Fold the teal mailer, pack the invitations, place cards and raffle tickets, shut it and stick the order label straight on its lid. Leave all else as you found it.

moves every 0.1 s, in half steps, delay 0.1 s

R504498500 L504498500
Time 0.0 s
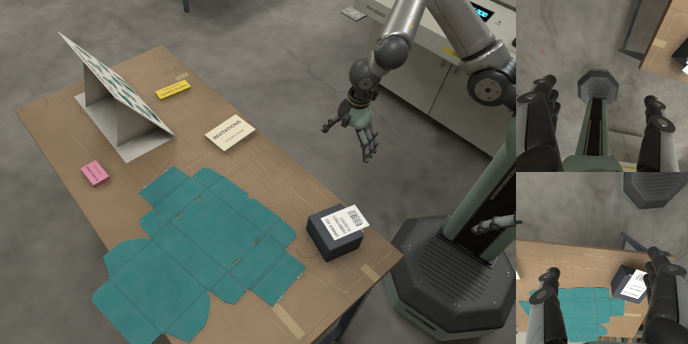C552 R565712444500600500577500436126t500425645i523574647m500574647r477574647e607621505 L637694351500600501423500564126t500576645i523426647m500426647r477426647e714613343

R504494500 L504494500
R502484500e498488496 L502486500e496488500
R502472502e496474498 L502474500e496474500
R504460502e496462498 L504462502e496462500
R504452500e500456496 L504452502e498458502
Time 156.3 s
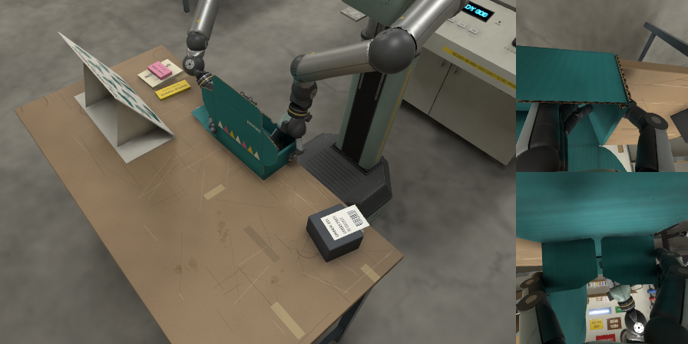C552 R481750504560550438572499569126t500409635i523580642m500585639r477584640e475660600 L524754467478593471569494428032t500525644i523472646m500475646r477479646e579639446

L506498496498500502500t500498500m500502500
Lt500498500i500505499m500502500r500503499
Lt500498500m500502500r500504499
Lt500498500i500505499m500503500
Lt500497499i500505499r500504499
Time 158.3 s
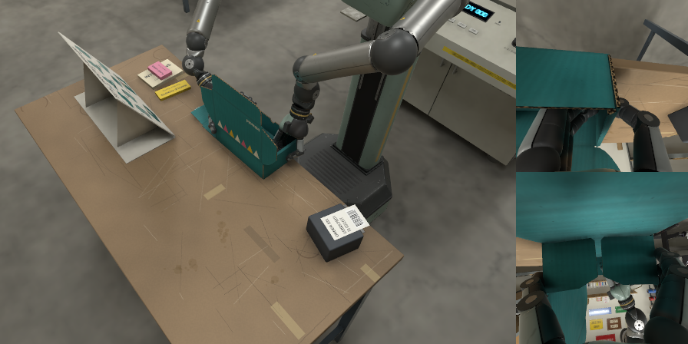C552 R481750505560550438572499569126t500409635i523580642m500585639r477585640e475660601 L525754466477592469569493428005t500513642i523490644m500490645r477490646e580639445

Lt500486494i500505499r500510497
Lt500485493m500505498r500510496
Lt500483492i500506498m500506498r500511496
Lt500482492m500507498r500512495
Rt500506504i500494503m500500501r500493503 Lt500482491
R500500504t500502501i500498501m500500501r500497501 Lm500507497
R496498508t500500499i500500499m500500499r500501500
R493496510t500499499i500501499m500500499
R491496513i500501499m500501498r500501499
R483494523t500498499i500502499m500502498r500501499
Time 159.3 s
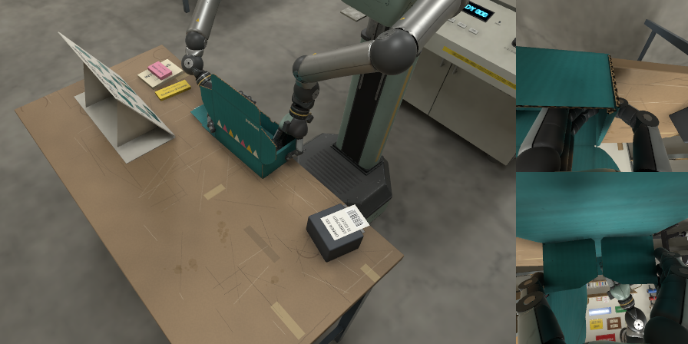C552 R480750506560550438572499569126t500409634i523580642m500585639r477586639e475659601 L524753466477592470569494428004t500512643i523490645m500491645r477491646e579639445

R472490534t500497498i500503498m500504498r500502498
R466488540t500494495i500510494m500508496r500509494
R464490540t500492493i500516491m500510495r500512493 Lt500487494i500505498m500505498r500510496
R476492528t500494495i500514492m500508495 Lt500489496i500503499m500504499r500509497
Rt500497498m500505497
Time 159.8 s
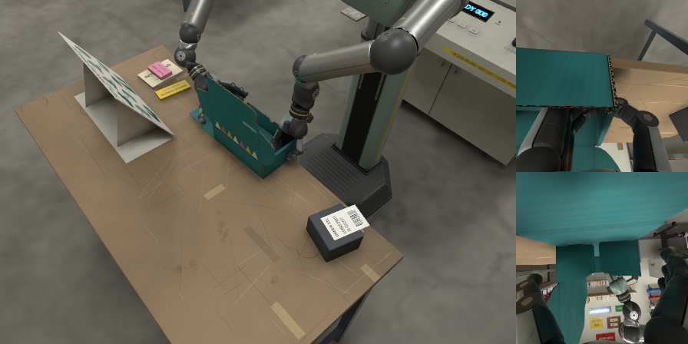C552 R473749514560550438572500569126t500405631i523587638m500592635r477591636e474657606 L524753466477592470569494428004t500512643i523490645m500490645r477491646e579639445

R502498502 Lm500504498
Ri500502499m500502499 Lt500486494i500505498m500506497r500510496
Li500506498
Lt500485493i500507498m500507497r500512495
R504496500
R506496498 Lt500488495i500505498m500506498r500510496
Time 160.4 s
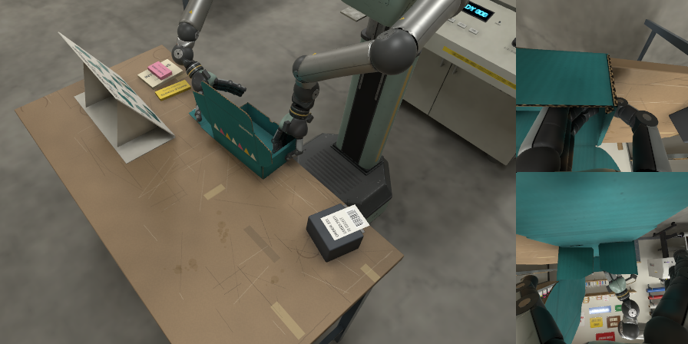C552 R471748516560550438572500569126t500400628i523599631m500599631r477599631e474657607 L524753466477592470569494428004t500512643i523490645m500490645r477491647e579639445

hold
hold
hold
R486470531502502500500t500504504i500498501m500497502r500498501
R471444556504506498500t500507506i500494503m500493504r500494503
R479444549515518489500t500510508i500491505m500490506r500491505
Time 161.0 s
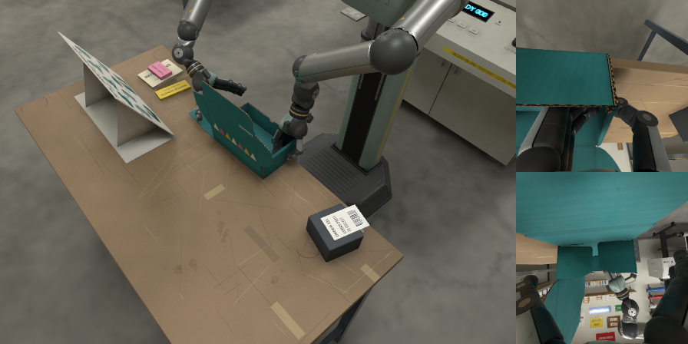C552 R471747516560550438572500569126t500400628i523599631m500599631r477599631e474655609 L524754466477592470569494428005t500513644i523490645m500490645r477491647e579639445

R499460524527530482500t500512509i500490507m500489507r500490507
R508470505531538478500t500513509i500489507m500489507r500490507
R514478495533538478500t500513508i500489507m500489507r500489507
R517484491533538478500t500513507i500488507m500489507r500488507
R519482487533540478500t500512505i500489506m500489506r500488506
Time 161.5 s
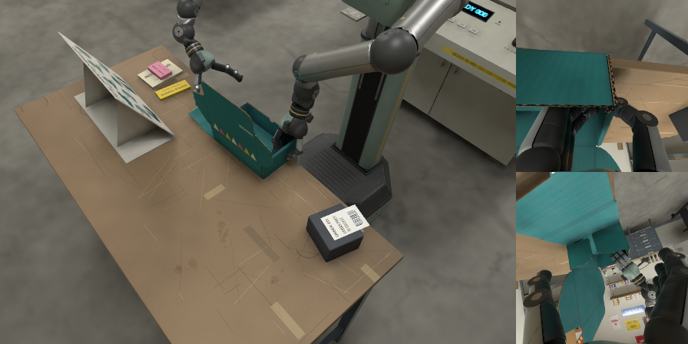C552 R468736525550556434586474543126t500416640i523584640m500583641r477584641e474647623 L524753466477592470569494428005t500513644i523490645m500490645r477491647e579639445

R519484489533540478500t500509503i500489504m500489504r500488504
R519484487533538478500i500490502m500489502r500489502
R519486485533538478500i500490501m500490501r500490501
R521486483533540478500t500503500i500491500m500490500r500491500
R521486483533540478500t500505500i500490500m500490500r500490500
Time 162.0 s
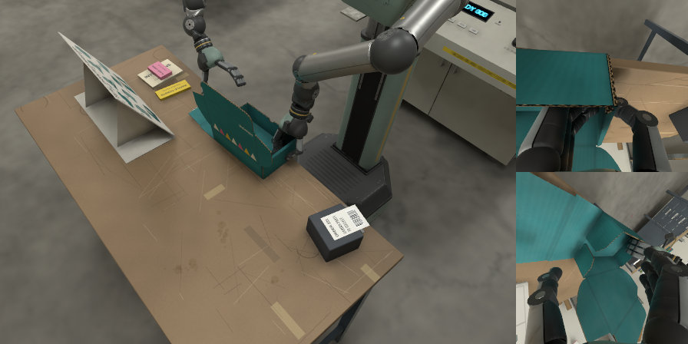C552 R471733521540566436586450502121t500428645i523568647m500567647r477567647e475645628 L524753466477592470569494428005t500513644i523490645m500490645r477491647e579639445

R523484481533540478500t500508500i500490500m500490500r500490500e490488475
R524486474533540478500t500510500i500489500m500490500r500489500
R528488468531538478500t500510500i500495500m500492500r500496500
R537490458531538478500t500510500i500495500m500497500r500496500
R545492443529536480500t500509500i500496500m500497500r500496500
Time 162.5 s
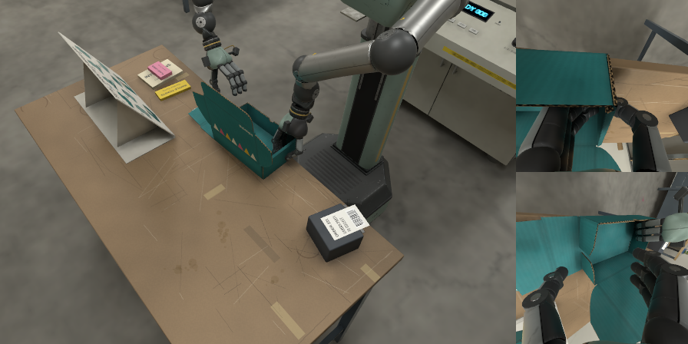C552 R478729515532577445563439451094t500439646i523552647m500551647r477552647e473643622 L524753466477592470569494428005t500513644i523490645m500490645r477491647e579639445

R550496427521524487500t500507500i500500499m500501500r500501500
R553502417512512493500t500504500i500496500m500496500r500497500e496506404
R555506412504506498500t500499499i500499500m500500499r500499499e502508410
R555508412t500501499i500498500m500499499
R551510417500500500500t500503500i500498500m500499500r500499500
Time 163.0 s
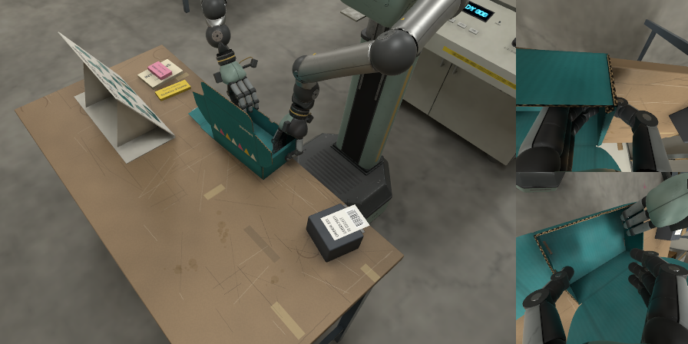C552 R491730494531582452544443431083t500447645i523548646m500548647r477549647e472645600 L524754466477592470569494428005t500513644i523490645m500490645r477491647e579639445

R549514417t500512500i500494500m500494500r500494500
R543524425t500502500i500500501m500500501r500500501
R538534434t500500499i500502500m500502500r500501500
R532540440t500497500m500503500e528522434
R527538450t500499500
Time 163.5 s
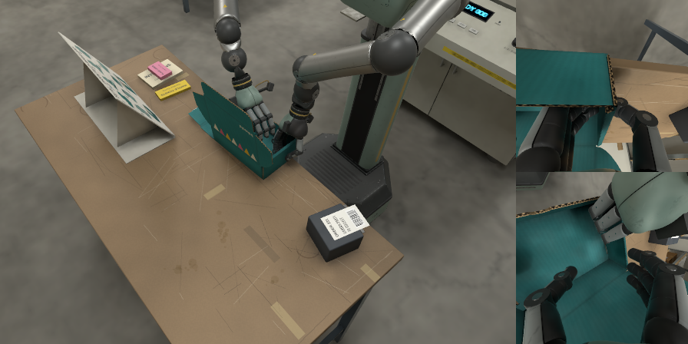C552 R502735475531582453544443431076t500452645i523546647m500546647r477546647e477651578 L524754466477592470569494428005t500513644i523490645m500490645r477491647e579639445

R518522469
hold
hold
R500498504
hold
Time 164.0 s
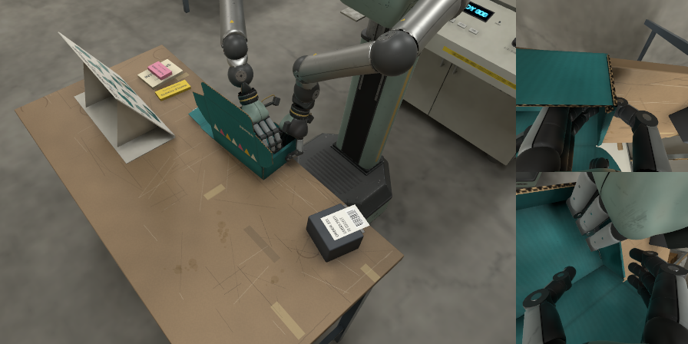C552 R506741465531582452544443431080t500450645i523548646m500548647r477548646e481654570 L524753466477592470569494428005t500513644i523490645m500490645r477491647e579639445

hold
R500500502
hold
hold
hold
R500518500500496500500
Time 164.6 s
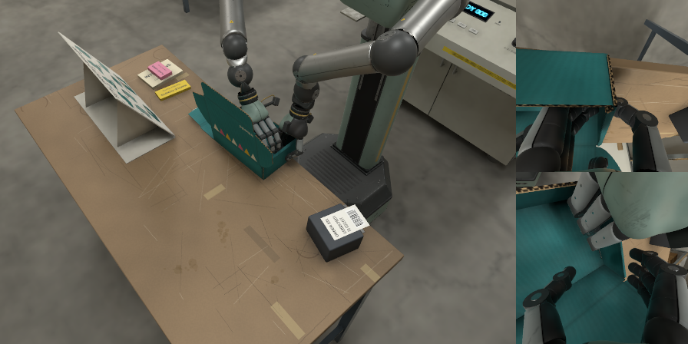C552 R506742465531582452544443431080t500450645i523548646m500548647r477548646e481654570 L524754466477592470569494428005t500513644i523490645m500490645r477491647e579639445

R498536500500492500500
R498534502
R496520504
R496518508
R496520508i500497501m500497500
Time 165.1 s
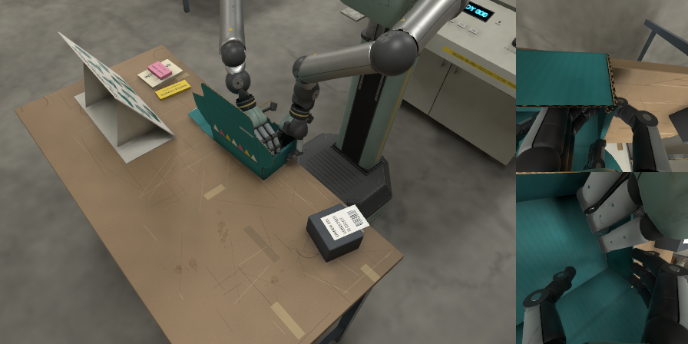C552 R505748465533582453546442433082t500450645i523550646m500551646r477548646e483657569 L524754466477593470569494428005t500513644i523490645m500490645r477491647e579639445

R498518506502500502500i500495501m500494500 Lt500487494m500507497
R498514504i500493501m500492501 Lt500484492i500506497m500508496r500511495
Ri500491501m500490501 Lt500482491i500508497m500509496r500512495
Ri500489501m500489501 Lt500484492i500507497m500508496r500511495
Ri500488501m500487501 Lt500489496i500504499m500505498r500508497
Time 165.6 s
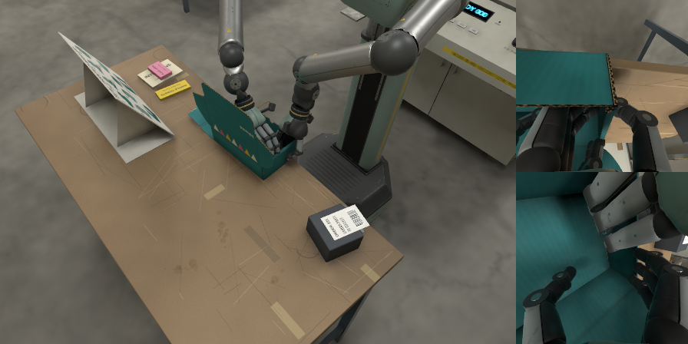C552 R505749466535580452546441434086t500451645i523554646m500555646r477548646e482658570 L524754466477592470569494428004t500513644i523490645m500491645r477492647e580640445

R498514506i500488502m500486501
R496518508i500488502m500485501 Lt500492496i500503499m500504498r500507497
R495520510i500487502m500484501 Lt500493496i500502499m500503498r500506497
R495522510i500485501m500483500 Lt500493497
R493524512i500484501m500481500 Lt500494498m500503499r500505498
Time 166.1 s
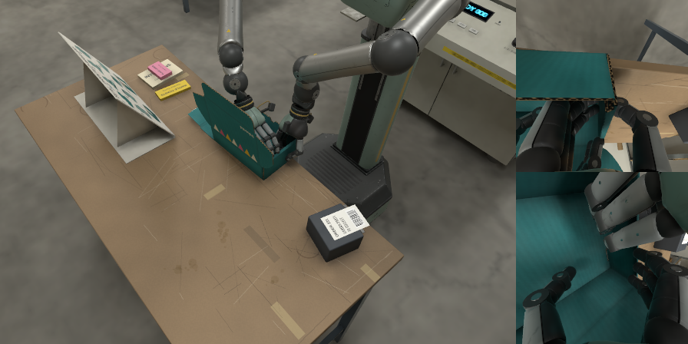C552 R505749466535580451546440435086t500451645i523554646m500555646r477548646e482659570 L524754466477592470569494428006t500513644i523489646m500490645r477491647e579640445

R493526512i500483501m500479500 Li500501499m500502499
R491528515i500481501m500478500 Li500502499m500503499
R491528517i500480501m500476499
R491528515i500478501m500475499 Li500502500
Ri500477501m500473499
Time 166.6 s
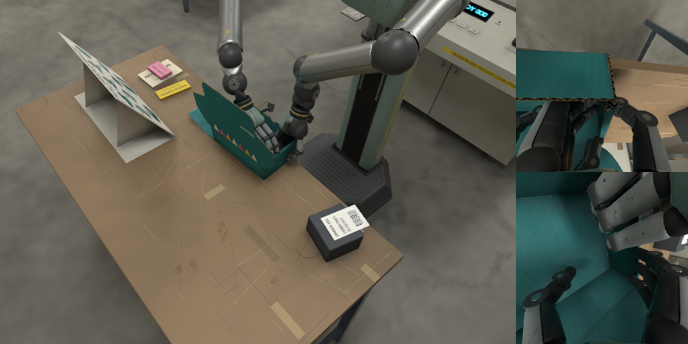C552 R504749466536579450546439436087t500451645i523555646m500556646r477548646e482659571 L524754466477592470569494428006t500514644i523489646m500490645r477491647e579640445

R491526515i500475500m500472498 Lt500493497r500506497
Ri500474500m500470498 Lt500492497i500503499m500504499r500507497
Ri500473500m500469498 Lt500494498i500502499m500503499r500506498
Ri500472500m500468497 Lt500493497i500503499m500504499
Ri500471499m500467497 Lt500492496r500507497
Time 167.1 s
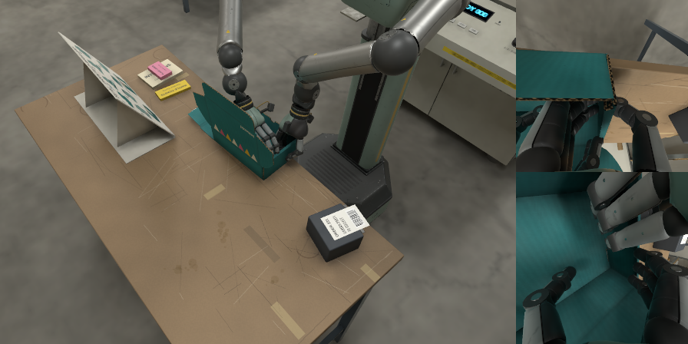C552 R504749466536579450546439436086t500451645i523554646m500555646r477548646e482659571 L525754466477592470569494428006t500513644i523489646m500490645r477491647e579640445

Ri500470499m500466497 Li500504499
R491526517i500470499m500466497 Lt500491497m500505498r500508497
R495518512i500469498m500465496
R498510508i500469498m500465496 Lt500490496i500505498m500506498
R504500502i500468498m500489499 Lr500509497
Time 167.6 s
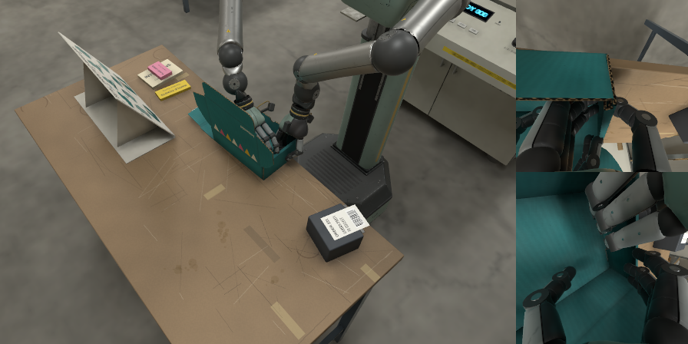C552 R504749466535580451546439435062t500450645i523552647m500530645r477548646e482659571 L524754466477592470569494428005t500513645i523489646m500490645r477491647e579640445

R506488500506500506500i500468497m500517503 Lt500492496i500504498m500504498r500507497
R502466504m500523503 Lt500494498i500502499m500503499
R499442510m500519501e488454501 Lt500493497i500503499
R495416508i500506501m500510500e485444509 Lt500493498r500506498
R493416510i500522502 Lt500492497m500504499
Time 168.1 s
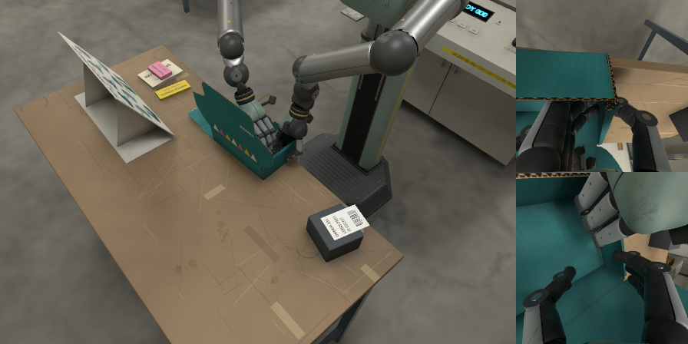C552 R505739466534582453547442433077t500450645i523522644m500545646r477548646e481653571 L524753466477592470569494428006t500514645i523489646m500490645r477491647e579639445

R496448508i500523502 Lt500491496m500504498r500507497
Ri500515500 Lt500493497i500502499m500503499r500506498
R502498500
hold
hold
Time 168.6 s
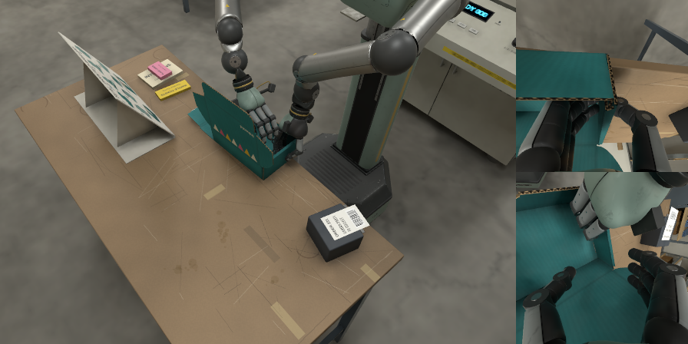C552 R504730468533582453547443433079t500450645i523547647m500547646r477548646e479647573 L524753466477592470569494428006t500513645i523489646m500490645r477491647e579639445

hold
hold
R502498502
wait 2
R493492547500504500500t500503500i500497500m500498500r500498500 L506498504500504500500
R486486591500508500500t500507500i500494500m500494500r500494500 L512498507500508500500
R483482609500510500500t500510500i500491500m500491500r500491500 L515498511500510500500
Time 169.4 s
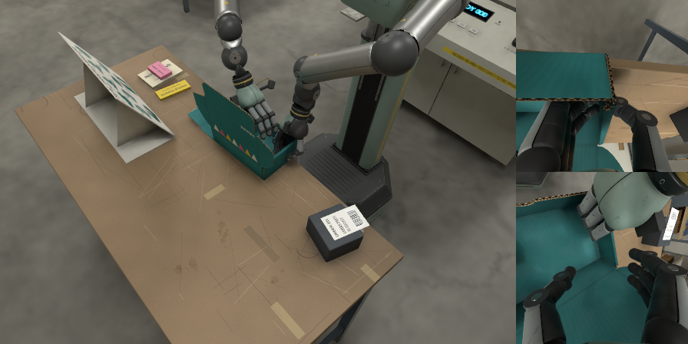C552 R502729474532582453546443432077t500452645i523546646m500546646r477547646e477647577 L525754466476592470568494427006t500513645i523489646m500490645r477492647e580639445

R483482609500508500500t500510500i500495500m500495500r500495500 L513498511500510500500e514508493
R482484605500508500500t500504500i500495500m500495500r500495500 L512498507500508500500t500492497i500505499r500504498e515512491
R486486595500508500500t500504500i500496500m500496500r500495500 L514500505500508500500t500491496i500506498m500504498e515512491
R493490557i500497500m500497500r500497500 L510500503t500490496m500505498r500505498e510508493
R499496518t500501500i500499500m500499500r500499500 Lt500490495i500506498e504506498
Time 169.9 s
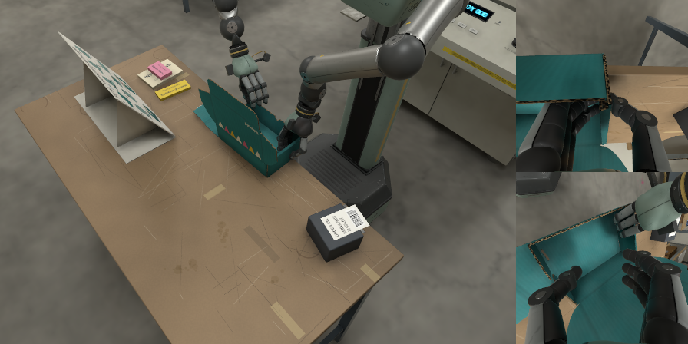C552 R497725501527582450540443429059t500461645i523538646m500538646r477538646e472644607 L528754468474593472562494422005t500513645i523488646m500490645r477492647e584640442

Rt500502500i500499500m500499500r500499500
Rt500506499i500497500m500497500r500497500
Rt500501500i500499500m500499500r500499500
Rr500499500
R493496520500504498500 L506498504498504500500
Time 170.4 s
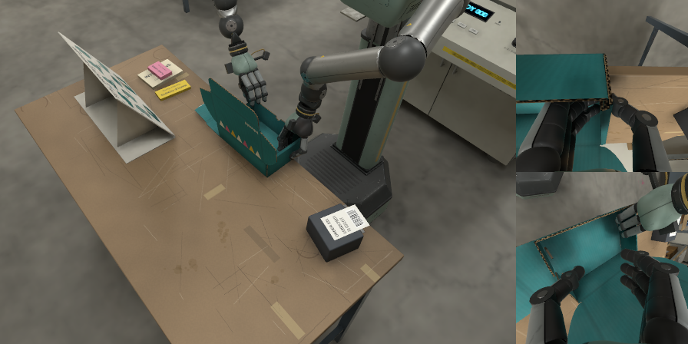C552 R497725502528582450540443429054t500464645i523536646m500536646r477536647e472644609 L528754468474593472562494422005t500513644i523488646m500490645r477492647e584641442

R473492554496508498500e506496564 L510498507500508500500
R472492560494508498500e508496572 L512498507500508500500
R486496533e504498532
hold
hold
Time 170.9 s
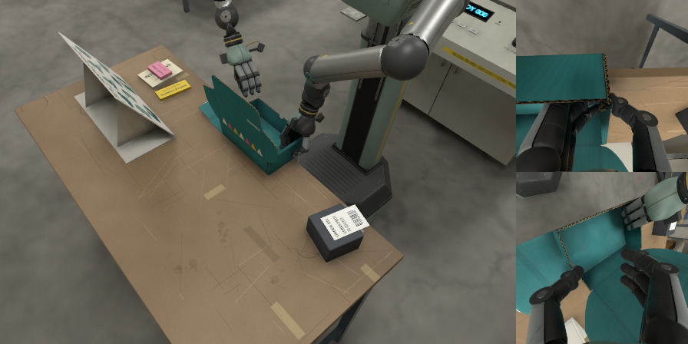C552 R492724511527580446536440429055t500463645i523536646m500536646r477536647e473643621 L530753470473592473558494419005t500513644i523488646m500490645r477493647e585641441

hold
Lt500491497m500503499r500504498
Lt500493497i500505498r500503498
L504498502
Lt500492497
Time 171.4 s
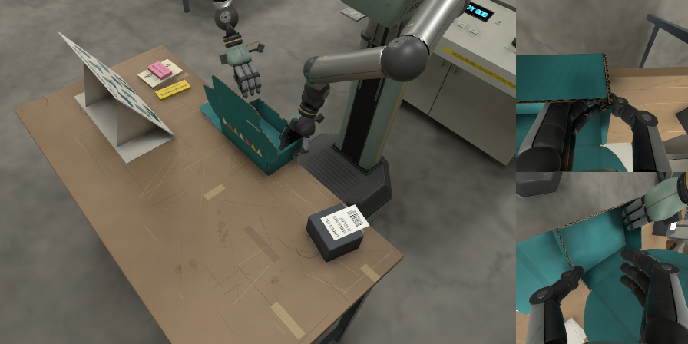C552 R492724511527580447536440428055t500463645i523536646m500536646r477536647e473643621 L530753469473592473558494419005t500514644i523488646m500490645r477493647e585641441

Lt500490496i500506498m500504499r500504499
Lt500489496
Lr500505498
R502498502500502500500 Lt500492497i500505499m500503499r500504499
R497496512500504500500 L500498500502500498500t500497499i500502500m500501500r500501500
R491496523498504500500 L498498500502498496500t500501500i500500499m500499500r500499500
R488496529498506498500 L496498502502498496500i500499500
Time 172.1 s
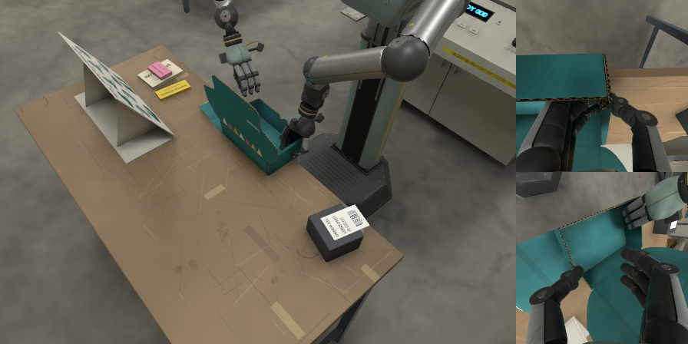C552 R492724512526580446535440428055t500463645i523536646m500536646r477536647e473643622 L530753469474593474558494419006t500514645i523488647m500490646r477492647e585641441

R488496531498506498500 L496500502504498496500t500501500m500499500r500499500
R488494529496506500500 L496500502504500494500i500499500m500499500r500499500
R490494527496506500500 L498500500504500494500t500503500i500497500m500497500r500496500
R488496527498506498500 L498498500504498496500t500507499i500493499m500493500r500491499
R488496529498506498500 L498498500504498496500t500511499i500490500m500489500r500486499
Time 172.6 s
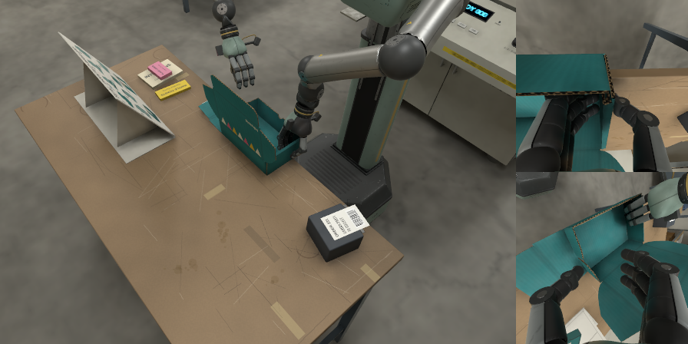C552 R487723520523578442530438428055t500463645i523536646m500536646r477536647e476643632 L528754470479595477559493420012t500517645i523485647m500487646r477489647e584640442

R490496529498506498500 L496500500504498496500t500512500i500488500m500487501r500485500
R490496529498506500500 L496500500504498496500t500512500i500488500m500487500r500486500
R488496527498506500500 L498500502504498494500t500512500i500488500m500487500r500488500
R488498527498506498500 L498498500504498494500t500512500i500488500m500488500r500488500
R488500527496506498500 L498498500504498496500t500512500i500488500m500488500r500488500
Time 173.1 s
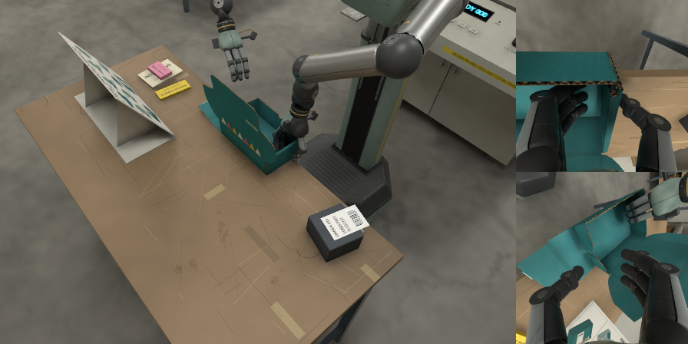C552 R483722528521577440525436427055t500463645i523536646m500536646r477536647e479643642 L527754470484597480560493420046t500533645i523468646m500469646r477469647e582641443

R488500527496506500500 L498500500504498496500t500513500i500488500m500488500r500488500
R490502529498506500500 L498500500502500496500t500513500i500488500m500488500r500489500
R490504527496506498500 L498498500504500494500t500513500i500489500m500488500r500489500
R490506527496504498500 L496498500504498494500t500513500i500489500m500488500r500489500
R488508527496504500500 L496500500504498496500t500512500i500489500m500489500r500488500
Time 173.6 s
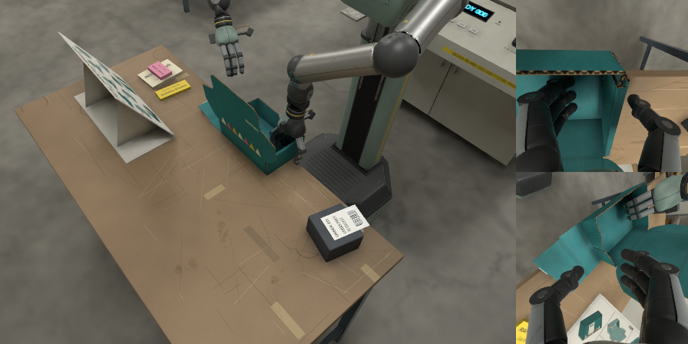C552 R479723536518574436520433428055t500463645i523536646m500536646r477536647e484643650 L526754470490598483561493421082t500551645i523451647m500451647r477452647e581641444

R487510525496506500500 L498500500504498496500t500508500i500493500r500492500
R489512525496506498500 L498498500504498496500t500504500
R491514523496504498500 L498500500504498496500
R491514523496504498500 L498500500504498494500
R489516523496504498500 L498500500
